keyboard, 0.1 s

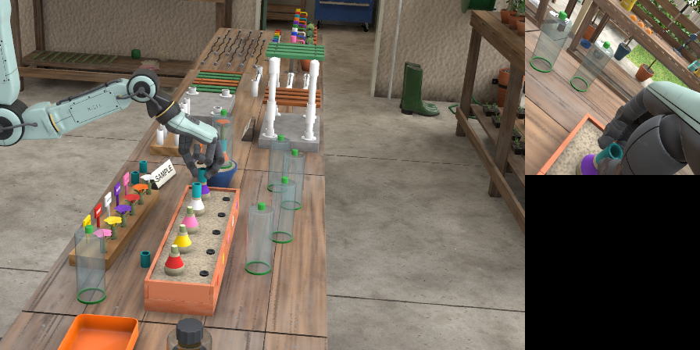R -116 681 1711, 8 100 0, 100 -8 3, 10, tips 19 40 147, 31 68 150, 7 71 149, -14 51 68. Base. Camera 817, 2 37 93, 100 -5 0

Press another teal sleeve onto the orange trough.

> a1 f4 x9 middle 0 -1 -1
